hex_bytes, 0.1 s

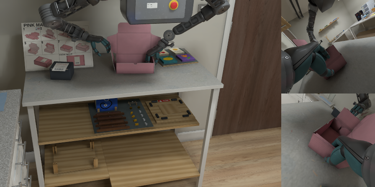R 106 811 1914, 0 100 -1, -98 0 -19, 3, tips 16 39 123, 21 58 124, 4 57 123, -12 56 121. L -206 718 1873, 47 88 -6, -87 47 13, 45, tips 15 -17 125, 21 -77 126, 4 -77 126, -13 -77 122. Base. Camera 1732, 2 47 88, 100 -4 0

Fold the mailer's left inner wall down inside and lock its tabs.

800800800800800800FFF8008008008008008008008008008008008007DA76A8718547E77D9862800800800800800800800800800800800800800800800
